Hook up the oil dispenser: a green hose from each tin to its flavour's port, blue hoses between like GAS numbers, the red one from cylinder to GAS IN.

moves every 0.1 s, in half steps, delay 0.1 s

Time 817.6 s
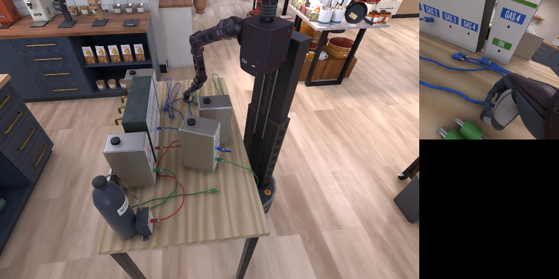C545 R461741576500592461400499496000t515528590i517541592m506537557r491535551l482534546e483637588

hold
Ri500498498m500499501l501500501
Rt499498500i499506499m500499503r500500502
Rt499493501i498515500m499500505l500500501
Rt499490502i498518500l500500501
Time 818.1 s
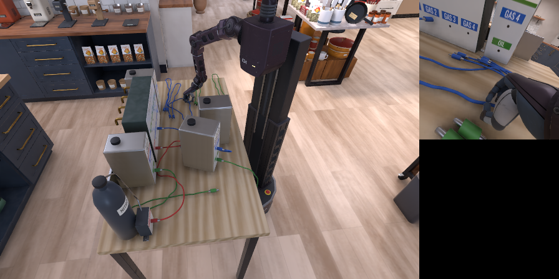C545 R461741576500592461400499496000t515527590i516544591m506536558r491535552l482533547e483637588

Rt499491502m500500502r500500502l500500501
Rt500494499i499507500m500500502l500500501
Rt500496498l500500501
Rt500498498m500500501r500500501l500500501
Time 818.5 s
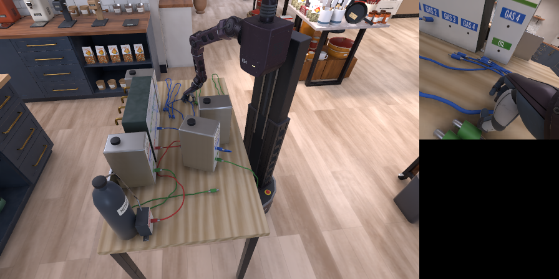C545 R461741576500592461400499496019t514517591i514560592m505537562r491535554l482533548e483637588

R502496498t500501500l500500501
R502488498r500499501l500500501
R502478498t500502501
R501466496l501500501
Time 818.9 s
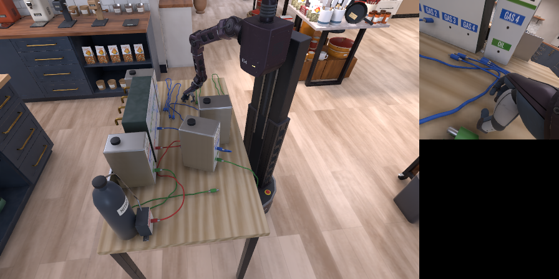C545 R461740576500592462400499496019t514517591i514560592m505537563r492535555l481533549e483636589

R504454489496502501500t500501500r500499501
R506444478490502502500
R510442469484502501500
R513442463482502499500
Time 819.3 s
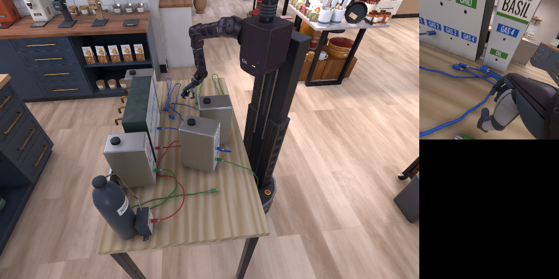C545 R462730573499591458400498497018t514518591i514560592m505537563r492533556l482533550e482628593

R513450463482502499500
R511462471486502501500l500499500
R506476480490502502500
hold
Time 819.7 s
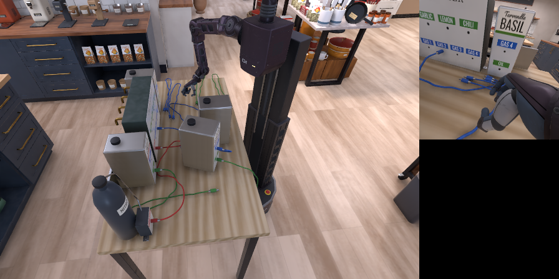C545 R464721567498586448400497500018t514518591i514560592m505537563r492533556l482533550e483620597

hold
R502500498
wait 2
Rt500499503i499503504
Rt500492510i498511511
Rt501481513i498521512
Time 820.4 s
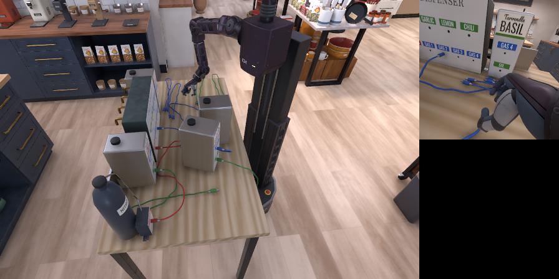C545 R464720566498585447400497500019t514518591i514561592m505537563r492533556l482532550e483620597

Rt501475510i500524508
Rt499479503i501515502
Ri501508499
Rt498495499
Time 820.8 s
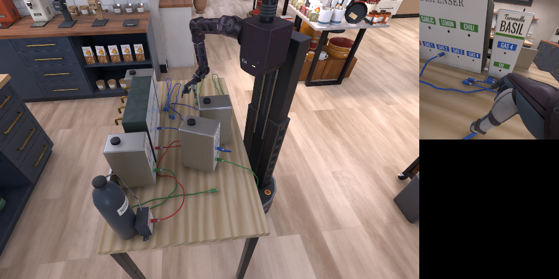C545 R464720566498585447400497500055t514494604i512587604m505537563r492533556l482532550e483620597

hold
hold
hold
Rt500508502i500496501
Rt500516502i500488501
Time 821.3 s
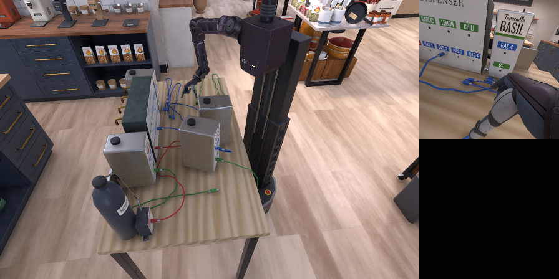C545 R464720566498585447400497500060t512489603i513587605m505537563r492533556l482532550e483620597

Rt500515501i500488500
Rt500511500i500492499
Rt500508499i500493499
Rt500511500i500488500
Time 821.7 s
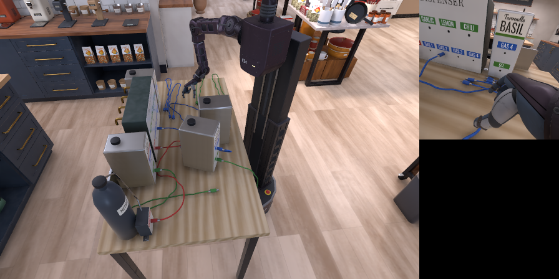C545 R464720566498585447400497500037t512506605i513574605m505537563r492533556l482532550e483620597

Rt500512500i500487500
Rt500511500i500489500
Rt500503499i500497499m500500499r500501499
Ri500497500m499500500r500501500
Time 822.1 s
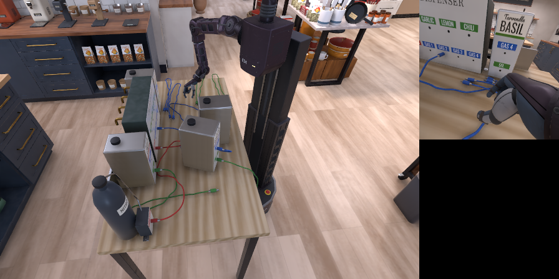C545 R464720566498585447400497500018t512518605i513560605m505537562r492533556l482532550e483620597

Rt500500499i500497500m500500499
Rt501506499i501493499m500500499r500500499l500501499
Rt500500501i500499500m501500500r500499500l500501500
Rt500504500i500496499r500500499
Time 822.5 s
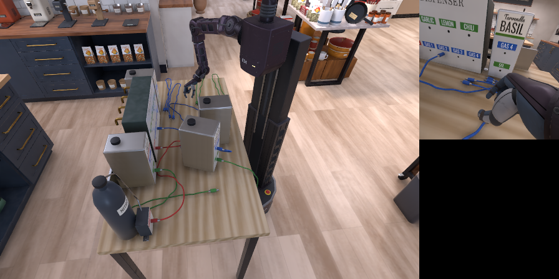C545 R464720566498585447400497500014t513520603i513556605m505537561r492534555l482533549e483620597

Rt500499501i500501501m500500501r500500501l500500501
Ri500502500
hold
hold
B500501503
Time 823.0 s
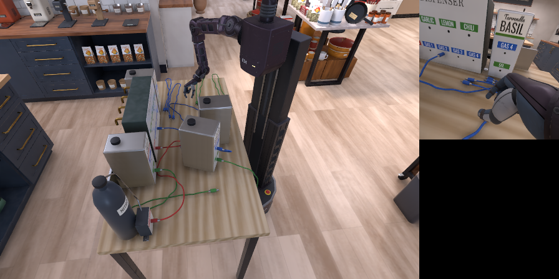C545 R464720566498585447400497500015t513520604i513557605m505537562r492534556l482533550e483620597

B501506514
B502512531
B503518547
B503523559
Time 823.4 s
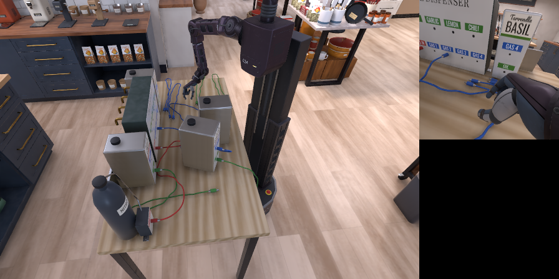C545 R463720560500585447400497495015t513520605i513558605m505537562r492534556l482533550e481620591

B503526565
B503527568
B503525564
B503522556
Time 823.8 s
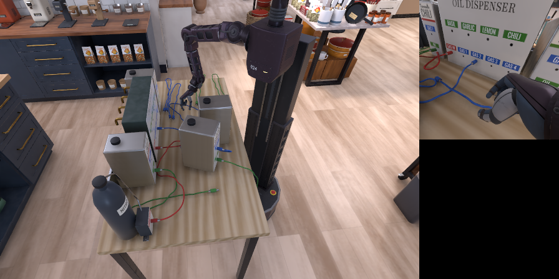C545 R463720529510585448403497477015t513520605i513558605m505537562r492534556l482533550e474620564

B502517544
B502511528
hold
hold
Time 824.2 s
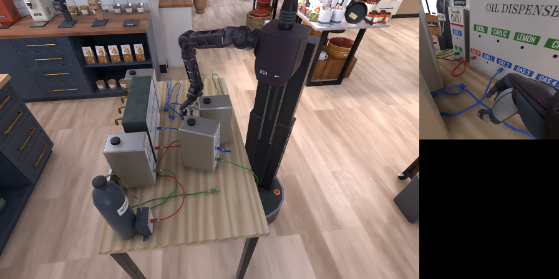C545 R466720508517585450407497464015t513520605i513558605m505537562r492534556l482533550e473620544

hold
R502498500
hold
hold
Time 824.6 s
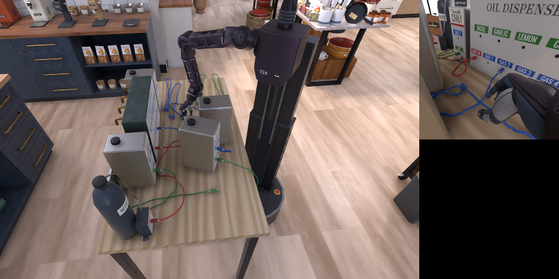C545 R466720509517585450407497464015t513520605i513558605m505537562r492534556l482533550e473620544

hold
hold
R500500498
R497500494500500498500
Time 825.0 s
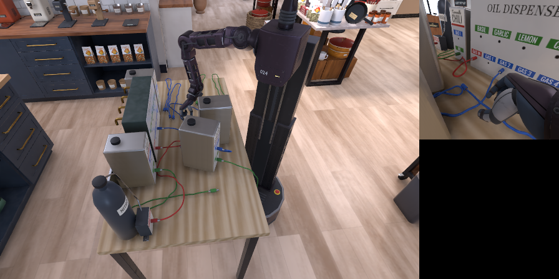C545 R466720508517585450407497464015t513520605i513558605m505537562r492534556l482533550e473620544

R491500487497500496500
R486504478495500495500
R480506471495500493500
R478512461493500493500
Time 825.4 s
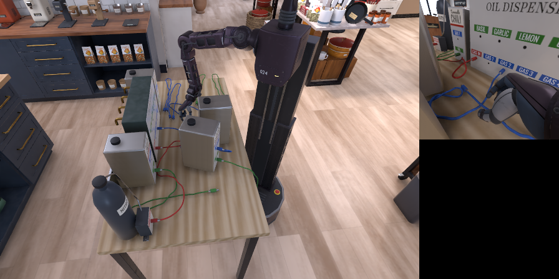C545 R464720506519584448407498464015t513520605i513558605m505537562r492534556l482533550e472620543

R479518453493502493500
R480524447491502496500
R480528441491502496500
R487528441491500498500
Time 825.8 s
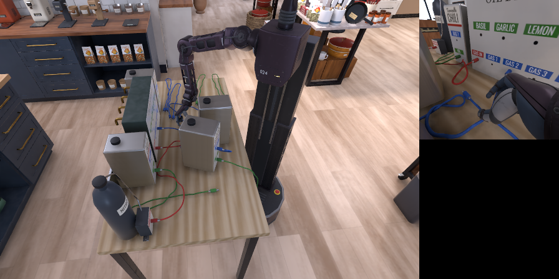C545 R460724498522580444407501464015t513520605i513558605m505537562r492534556l482533550e472625539

R492528447492500500500
R498526458494502503500
R503524465497502505500
R505516475
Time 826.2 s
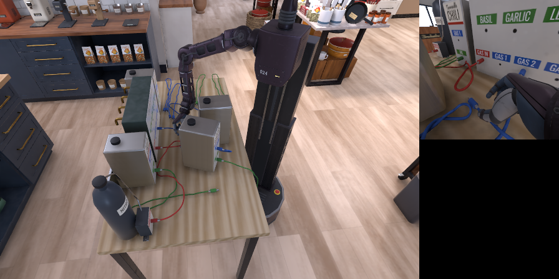C545 R457730487523576439406500465015t513520605i513558605m505537562r492534556l482533550e472633533

R505512483498500502500l501500500
R504506491
R503502495
Rl500499500
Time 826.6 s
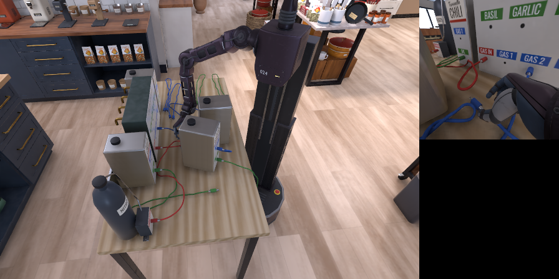C545 R458733483521576438406497465015t513519605i513558605m505537562r492534556l482533550e473637530

hold
hold
R499508494498512500500
R498520490498524500500
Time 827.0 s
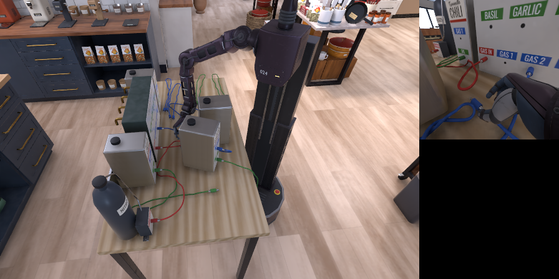C545 R458733483521576438406497466015t513519605i513558605m505537562r492534556l482532550e473637530

R500528490500520500500
R503528493500510500500
R502524498l501501500
R502520498
